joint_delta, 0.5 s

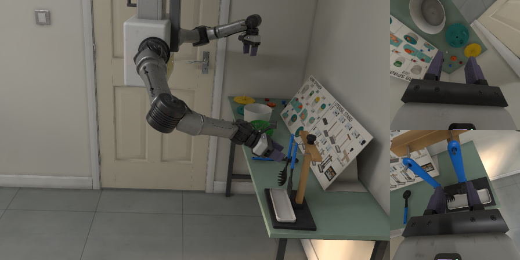R joints 53 73 -80 110 -1 -35 -88, 561 -407 238, 89 4 -45, 1 -100 -7, 44. L joints 53 68 -33 97 -101 114 -119, 472 500 393, -1 1 -100, -66 75 1, 48. Torso joints 438. Base. Camera 317 -1765 932, -5 91 -42, 99 8 6

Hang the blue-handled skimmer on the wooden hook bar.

R472427541553587374747500 L502500500500500502500500 T498 B500500500
